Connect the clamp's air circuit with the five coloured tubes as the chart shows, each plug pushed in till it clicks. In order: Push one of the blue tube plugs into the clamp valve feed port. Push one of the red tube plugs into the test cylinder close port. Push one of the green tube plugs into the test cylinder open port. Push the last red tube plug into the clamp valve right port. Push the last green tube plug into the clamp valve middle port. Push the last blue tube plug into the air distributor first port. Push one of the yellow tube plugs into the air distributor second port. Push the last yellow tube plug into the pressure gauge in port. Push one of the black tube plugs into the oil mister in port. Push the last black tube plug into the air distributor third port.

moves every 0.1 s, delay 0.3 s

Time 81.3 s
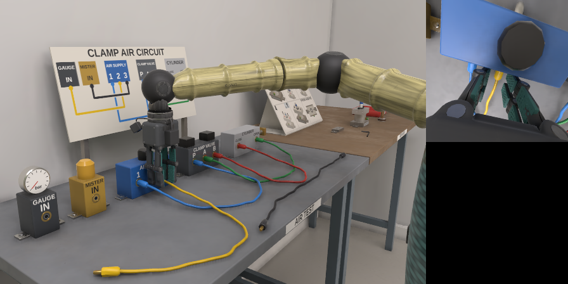C514 R468581482500600500560500580032e582516516

R507485490502500502500
R510478483503499506500
R513474474505496513500e522486507
R513474466508494518497e526487508
R510478460509492522500
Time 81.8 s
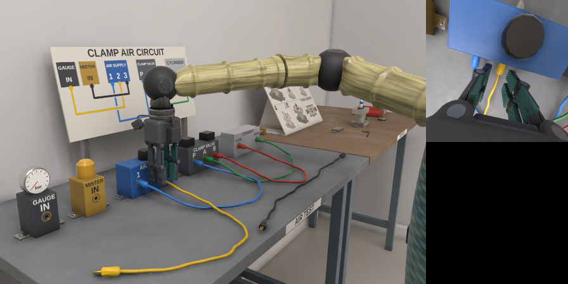C514 R470576479497600502560500580033e585512516

R508482455510490523500
R506486450509489522500
R505490447507488519500e500496499
R504494445505487512500e489498495
R504498444503487506500e481496491
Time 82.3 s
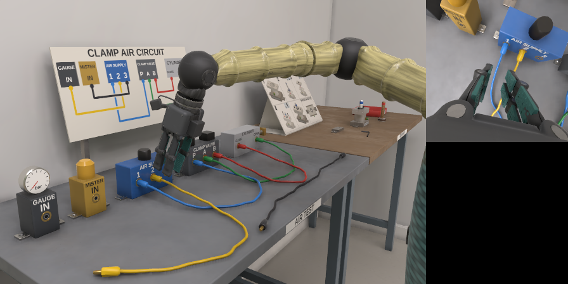C514 R476565459461591514547506588030e595505519

R502501443502487502500e474495487
R502502443502487499500e469495484
R501505443502486498500e467497483
R500507444501485497500e466499481
R500509446501485495500e465499479
